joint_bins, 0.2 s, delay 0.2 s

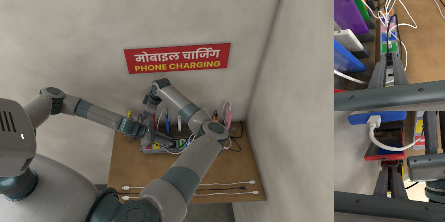R joints 68 14 -80 75 85 -70 -43, 649 75 1000, -7 41 -91, -99 -17 0, 8. L joints 66 24 -106 96 29 -25 42, 609 -80 915, 35 -66 -67, -90 -44 -4, 15. Torso joints 888. Base. Camera -13 -384 1962, 59 29 -76, 38 -92 -6

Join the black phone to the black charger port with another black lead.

128 128 128 127 128 128 127 1 127 127 128 126 128 129 128 0 128 128 128 128
